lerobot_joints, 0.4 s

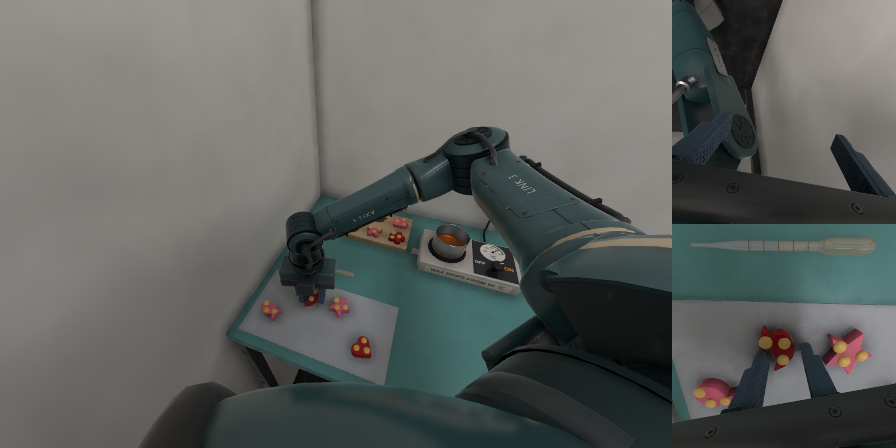R joints 85 34 -113 105 -101 67 -74, 407 -127 822, -1 0 -100, -53 -85 0, 36. L joints -54 -2 16 81 -66 20 -155, 42 291 546, 58 -4 -81, 51 79 33, 110. Torso joints 406. Base. Head -27 43. Camera 104 -37 1340, 66 -33 -68, -45 -89 0
{"right_j1.pos": 85.5, "right_j2.pos": 33.7, "right_j3.pos": -112.9, "right_j4.pos": 105.3, "right_j5.pos": -100.7, "right_j6.pos": 66.9, "right_j7.pos": -73.7, "right_grip.pos": 33, "left_j1.pos": -54.2, "left_j2.pos": -2.4, "left_j3.pos": 15.7, "left_j4.pos": 81.5, "left_j5.pos": -66.1, "left_j6.pos": 19.5, "left_j7.pos": -155.3, "left_grip.pos": 100, "t1.pos": 406.2, "forward.pos": 0.0, "left.pos": 0.0, "turn_left.pos": 0.0, "pan.pos": -26.6, "tilt.pos": 42.6}

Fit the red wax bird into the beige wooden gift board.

{"right_j1.pos": 85.5, "right_j2.pos": 33.6, "right_j3.pos": -112.9, "right_j4.pos": 105.3, "right_j5.pos": -100.7, "right_j6.pos": 66.9, "right_j7.pos": -73.7, "right_grip.pos": 16, "left_j1.pos": -54.1, "left_j2.pos": -2.4, "left_j3.pos": 15.7, "left_j4.pos": 81.5, "left_j5.pos": -66.1, "left_j6.pos": 19.5, "left_j7.pos": -155.3, "left_grip.pos": 100, "t1.pos": 406.2, "forward.pos": 0.0, "left.pos": 0.1, "turn_left.pos": 0.0, "pan.pos": -26.5, "tilt.pos": 42.4}
